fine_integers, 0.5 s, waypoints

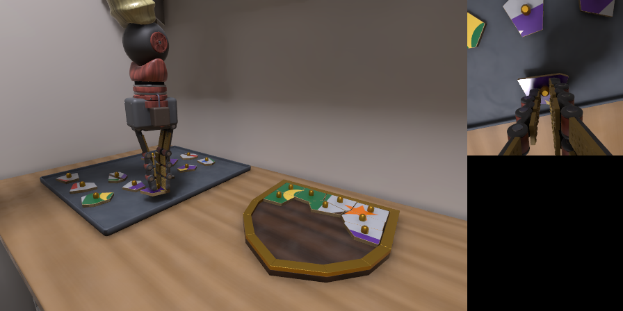R 518 -113 55, 0 0 -100, 90 -43 0, 11. Base. Camera 127 -460 265, 88 37 -29, 39 -92 1
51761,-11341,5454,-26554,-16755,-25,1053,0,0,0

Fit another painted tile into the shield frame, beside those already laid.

51621,-21189,7454,-19017,-24980,64,0,18,38,3
